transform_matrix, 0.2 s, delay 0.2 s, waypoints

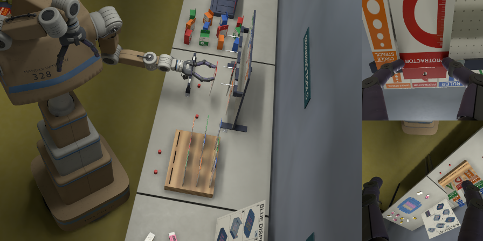R 253 49 593, 9 0 -100, 0 100 0, 126, tips 0 -74 146, 0 74 147. L 289 683 213, 66 75 -6, -75 66 -1, 61, tips 0 40 145, 0 -38 146. Base. Camera 1287 -270 1729, -45 36 -82, 54 84 7
right matrix: -0.996 0.000 0.093 0.253 0.000 1.000 -0.001 0.049 -0.093 -0.001 -0.996 0.593; gripper: 0.126; thumb: 0.000 -0.074 0.146; index: 0.000 0.074 0.147
left matrix: -0.034 -0.749 0.662 0.289 -0.046 0.663 0.747 0.683 -0.998 -0.005 -0.057 0.213; gripper: 0.061; thumb: 0.000 0.040 0.145; index: 0.000 -0.038 0.146
base: 0.000 0.000 0.000

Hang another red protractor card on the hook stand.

right matrix: -0.997 0.000 0.082 0.253 0.000 1.000 -0.001 0.049 -0.082 -0.001 -0.997 0.593
left matrix: -0.003 -0.747 0.665 0.287 -0.003 0.665 0.747 0.684 -1.000 0.000 -0.004 0.218; gripper: 0.046; thumb: 0.000 0.020 0.142; index: 0.000 -0.006 0.137
base: 0.000 0.000 -0.001
